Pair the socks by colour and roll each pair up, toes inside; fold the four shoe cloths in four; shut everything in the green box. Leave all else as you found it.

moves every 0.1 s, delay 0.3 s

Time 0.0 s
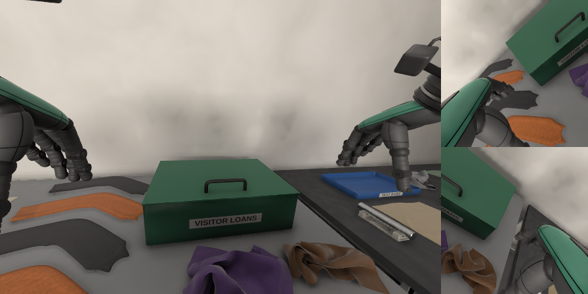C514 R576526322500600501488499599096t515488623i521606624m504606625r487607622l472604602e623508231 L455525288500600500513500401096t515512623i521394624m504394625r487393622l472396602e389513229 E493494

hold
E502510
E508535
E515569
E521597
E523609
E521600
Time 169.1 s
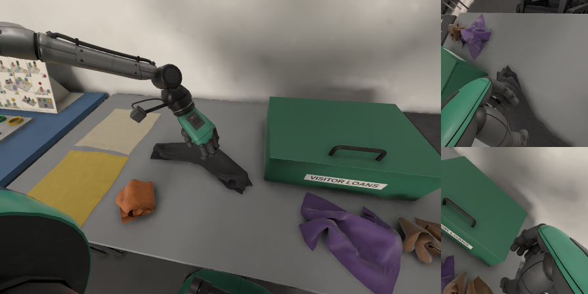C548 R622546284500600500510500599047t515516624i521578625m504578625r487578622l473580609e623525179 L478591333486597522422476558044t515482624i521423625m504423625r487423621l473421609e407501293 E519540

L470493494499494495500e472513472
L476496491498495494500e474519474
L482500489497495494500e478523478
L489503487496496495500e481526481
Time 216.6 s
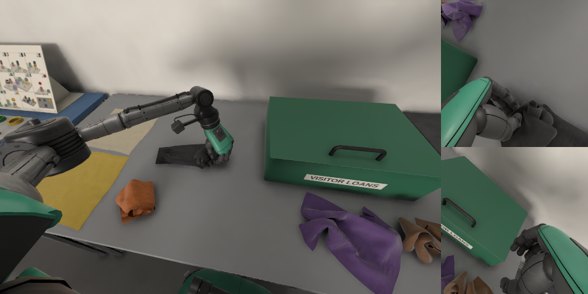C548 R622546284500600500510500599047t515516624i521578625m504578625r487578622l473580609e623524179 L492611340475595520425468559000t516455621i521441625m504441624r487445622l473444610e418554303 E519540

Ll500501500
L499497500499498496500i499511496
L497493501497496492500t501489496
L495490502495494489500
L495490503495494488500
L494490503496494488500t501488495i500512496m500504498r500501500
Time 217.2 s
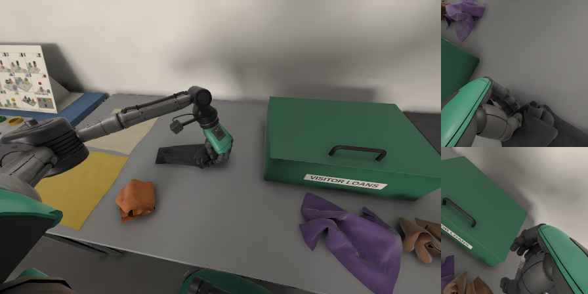C548 R622546284500600500510500599047t515516624i521578625m504578625r487578622l473580609e623524179 L492610340480596517422474557000t516456622i521441626m504442625r487446622l473444610e416554302 E519540

L494491503496494488500e485495492
L493492503495494488500l500501500
L491492504495494489500
L490493504495494489500m500505498
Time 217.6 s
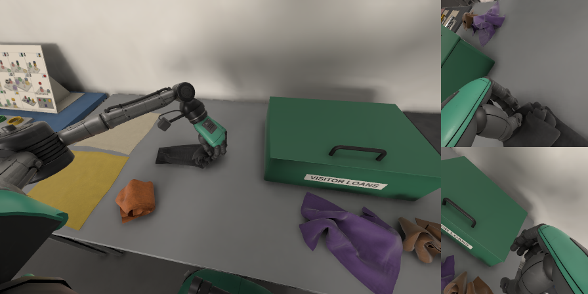C548 R622546284500600500510500599047t515516624i521578625m504578625r487578622l473580609e623524179 L490606340494599510415490552000t517455622i521441626m504442625r487446622l473445610e411554299 E519540

L490494504496494488500
L490496504496494488500
L490496503495494489500
L489497503495494489500
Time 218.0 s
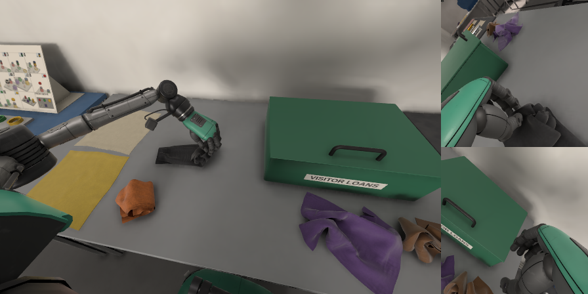C548 R622546284500600500510500599047t515516624i521578625m504578625r487578622l473580609e623524179 L487603342511599503411508544000t517456622i522441626m504442624r487447622l473445610e406553295 E519540

L489498504496494489500
L488499503496494489500
L488500503495494488500
L488502503495494488500
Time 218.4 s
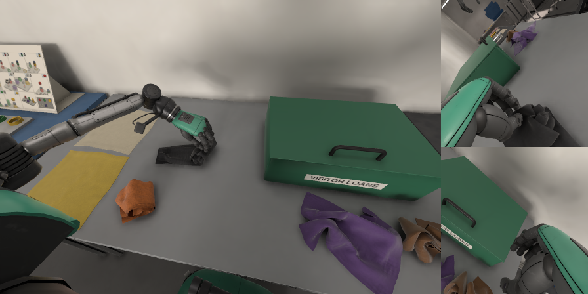C548 R622546284500600500510500599047t515516624i521578625m504578625r487578622l473580609e623524179 L483601343527596499410526535000t517456622i522441626m504443624r487447622l473445609e401553290 E519540

L489503503495494489500
L489503502495494489500
L489505502496494489500
L489506502496494488500
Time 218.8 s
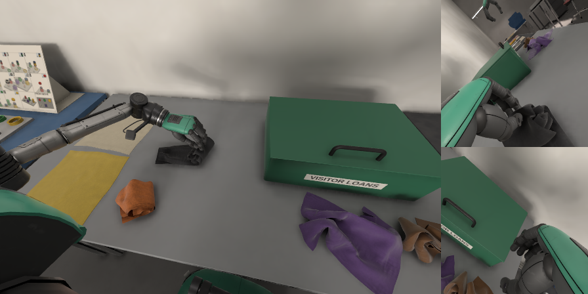C548 R622546284500600500510500599047t515516624i521578625m504578625r487578622l473580609e623524179 L479601345546589495414546523000t517456622i522441626m504443624r487447622l473446609e397554285 E519540

L490506501495494488500
L491507500495494489500e500514491
L492508501496494489500e501518489
L494507500497496492500e502514492
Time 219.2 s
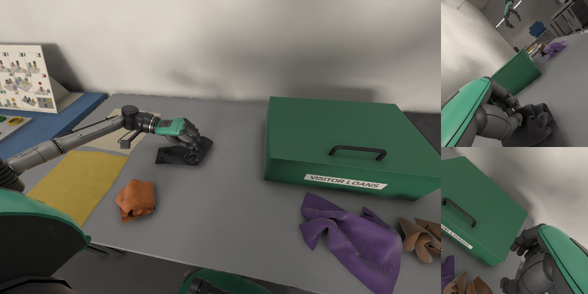C548 R622546284500600500510500599047t515516624i521578625m504578625r487578622l473580609e623524179 L475602346560580495421560514000t516456622i522441626m504443624r487447622l473446609e395556283 E519540

hold
hold
L500500500500500500500
hold
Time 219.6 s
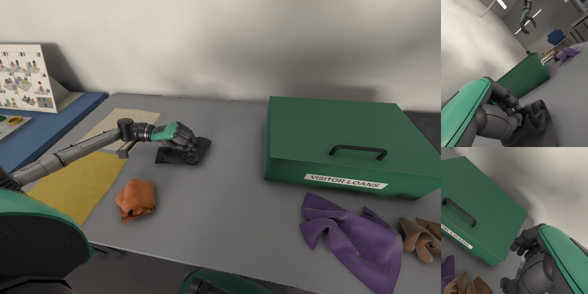C548 R622546284500600500510500599047t515516624i521578625m504578625r487578622l473580609e623524179 L472605346570571495429570505000t516456622i522441626m504443624r487447622l473446609e396562279 E519540

hold
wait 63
L497498500
L495497500
L493497500e499502497
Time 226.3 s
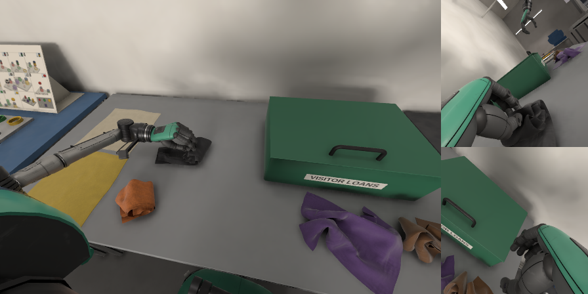C548 R622546284500600500510500599047t515516624i521578625m504578625r487578622l473580609e623524179 L472605346570571495429570505000t516456622i522441626m504443624r487447622l473446609e396562279 E519540

L493498500r500501500e500504496
L492499500e500504497
L492500501e500503497
L493501500e500503498
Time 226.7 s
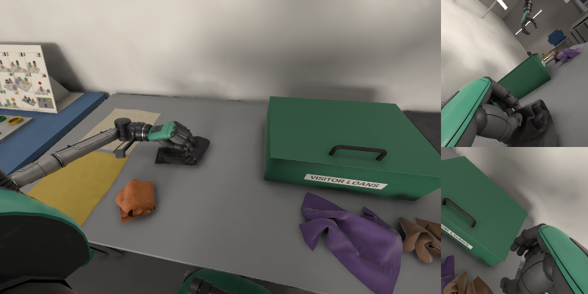C548 R622546284500600500510500599047t515516624i521578625m504578625r487578622l473580609e623524179 L470604346570571496429570505000t516456622i522441626m504443624r487447622l473446609e395562278 E519540

L493501501e501503498
L495502500500500502500t500493497i499509496m500502499r500498500l500498500e500502498
L497503500500500505500t499503500i499503498m500499500r500494500l500495500e499500498
L497502500501500510500t499513503i499496500m500495501r501492499l499490500e497497498
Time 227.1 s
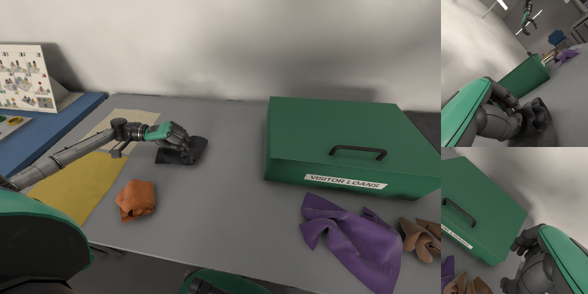C548 R622546284500600500510500599047t515516624i521578625m504578625r487578622l473580609e623524179 L466604346570571496429570505000t516456622i522441626m504443624r487448622l473446609e396563277 E519540

L497501500501500514500t499511503i500498501m500497501r500493500l500494500
L496501500501500517500t499514502i500492501m500493501r500491500l500493500
L496501500501500518500t500504500i500498500m500498500r500497500l500498500
L496500501502500518500t500506500i500494500m500494500r500494500l500493500
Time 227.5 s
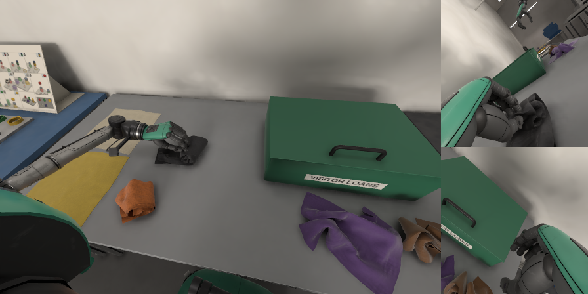C548 R622546284500600500510500599047t515516624i521578625m504578625r487578622l473580609e623524179 L465605346560580496420560505011t515465624i521439626m504439625r488440621l472437610e394562276 E519540

L496500501502500518500t500501500i500499500m500499500r500499500l500498500
L497499501501500519500t500506500i500494499m500494500r500494500l500493500
L497499500501500519500t500501500i500498499m500499500r500498500l500499500
L498499500502500518500t500506500i500492499m500494500r500493500l500494500
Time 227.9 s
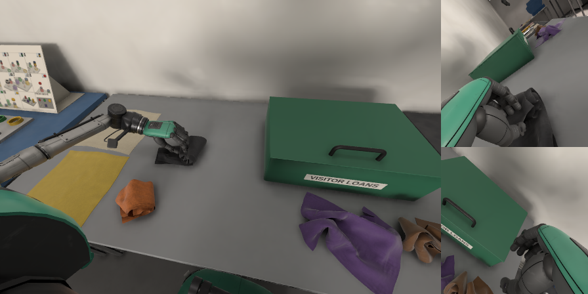C548 R622546284500600500510500599047t515516624i521578625m504578625r487578622l473580609e623524179 L462606346539592498408539506022t515471624i521434626m504434625r488434622l472433610e392557277 E519540

L499499500502500518500t500502500i500496500m500499500r500498500l500498500
L500499500501500519500t500507500i500491500m500494500r500493500l500493500
L501499500501500518500t500503500i500496500m500498500r500498500l500498500
L501498500501501517500t500505500i500493500m500495500r500495500l500495500
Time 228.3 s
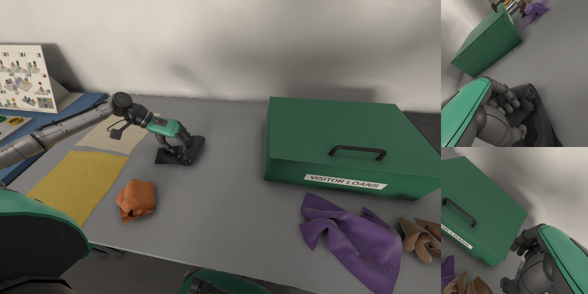C548 R622546284500600500510500599047t515516624i521578625m504578625r487578622l473580609e623524179 L460607347512599500401512506031t515476625i521429625m504430626r488429622l472428610e392552279 E519540

L502496499501501516500
L503490500501500512500
L503485500501500507500m501498499
L502483500501500505500i500500501m501500500
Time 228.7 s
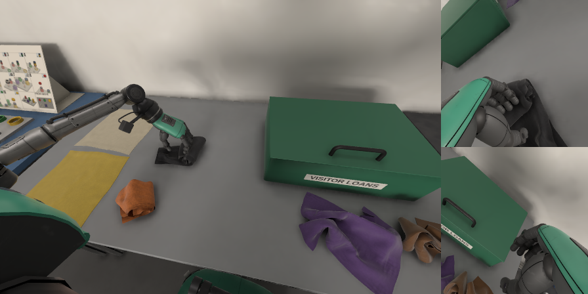C548 R622546284500600500510500599047t515516624i521578625m504578625r487578622l473580609e623524179 L459606347486599501401486507042t515481624i521422625m504425626r487425622l472423610e394552283 E519540

L502482500500500504500i500502501
L502482500500500504500i500504500
L504484500500500504500t500501500i500503500m500499500l500499499
L512490499500500505500
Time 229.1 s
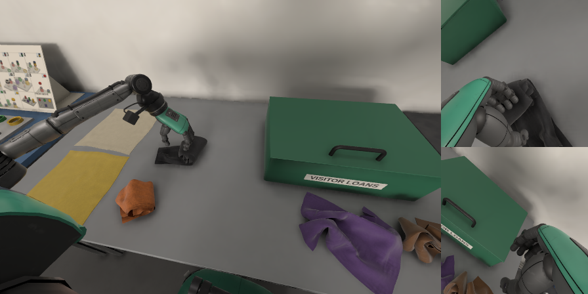C548 R622546284500600500510500599047t515516624i521578625m504578625r487578622l473580609e623524179 L460600347475597502403475506046t515482624i521420625m504423625r487423622l472421610e397552286 E519540

L521496498501500506500t500502500i500499500r500499500
L526499498501500507500i500499500
L527499498501500507500m500499500r500498500l500499500
L526500498500500507500
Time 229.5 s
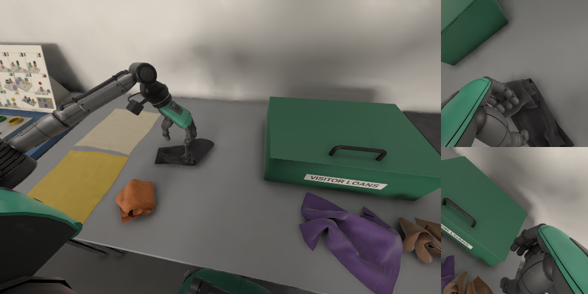C548 R622546284500600500510500599047t515516624i521578625m504578625r487578622l473580609e623524179 L463595346468595502405468506045t515483624i521423626m504423626r487423622l472421609e399552289 E519540

L524500498500501506500
L515499499
L505499499501500501500
L500500499
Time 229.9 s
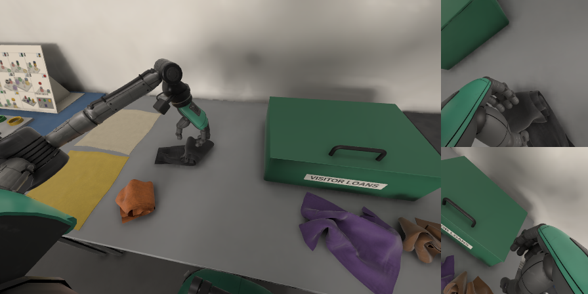C548 R622546284500600500511500599047t515516624i521578625m504578625r487578622l473580609e623524179 L474595346458591502409458506047t515484624i521422626m504422626r487421622l472420609e409556296 E519540

hold
L500500500
hold
hold
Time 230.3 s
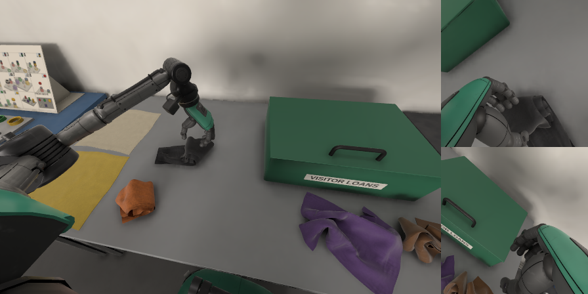C548 R622546284500600500510500599047t515516624i521578625m504578625r487578622l473580609e623524179 L477594345456590503410456506047t515484624i521422626m504422626r487421622l472420609e412556298 E519540

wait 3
L504505499500505501500t500503500i500498500m500498500r500498500l501497500
L507511498500510503500
L509514497500512503500t500505500i500495500m500495500r500496500
L509513497501511503500t500502500i500498500m500498500r500498500l500499500
L509513496501511503500t501505500i500495500m500495500r500495500l500498501
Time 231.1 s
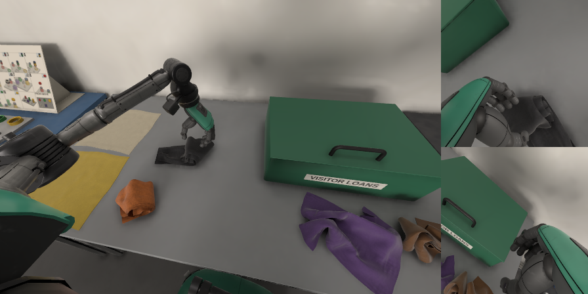C548 R622546284500600500510500599047t515516624i521578625m504578625r487578622l473580609e623524179 L477595345456590505411456508048t515485624i521422626m504421626r487421622l472419609e413557299 E519540

L509512497501512503500t501502500i500498500m500498500r500498500l500497500
L509512497501512503500t500505500i500494500m500495500r500495500l500496500
L508512497501511502500t500502500i500498500m500498500r500498500
L504510498499507497500
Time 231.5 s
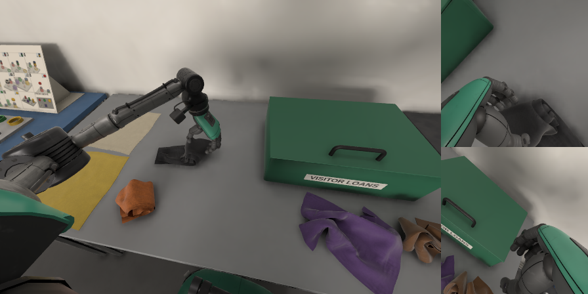C548 R622546284500600500511500599047t515516624i521578625m504578625r487578622l473580609e623524179 L481601344453588513415452523056t515489624i521418626m504417626r487417622l473416609e417559300 E519540

L499507500496502492500t500499500i500502500m500502500r500502500l500501500
L497505501495500490500t500495500
L497505501496500490500t500498500l500502500
L497505501496500490500t500497500i500501500r500505500l500505500
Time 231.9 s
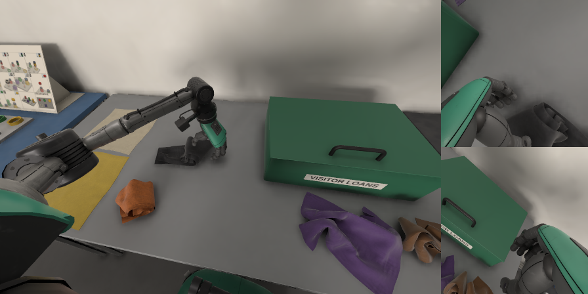C548 R622546284500600500510500599047t515516624i521578625m504578625r487578622l473580609e623524179 L484606344455587520420451535064t515492625i521414626m504414626r487413622l473412609e419561300 E519540

L497506501495500490500t500492500i500505500m500503500r500506500l500506500
L498506501495500490500t500498500i500503500r500502500l500501500
L497506501496500491500t500495500i500502500r500503500l500502500
L497504501t500500499i500502500m500502500r500501500l500501500
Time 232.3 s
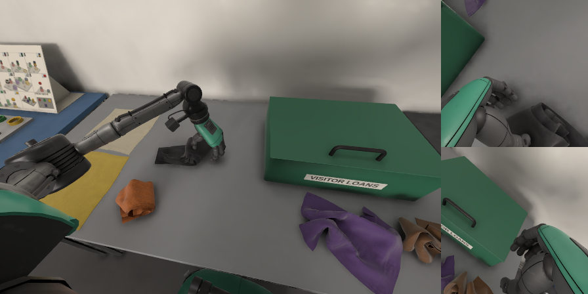C548 R622546284500600500510500599047t515516624i521578625m504578625r487578622l473580609e623524179 L483609344468594514414465538059t515489625i521415626m504415626r487416622l473415609e415562298 E519540

L497503501501500501500t500498500r500504500l500504500
L498502501502500504500t500492499i500506499m500503499r500504500l500504500
L497503501502500505500t501488499i500507499m500504499r500504500
L497503501502500505500t501483497i500510499m500506499r500503500l500503500
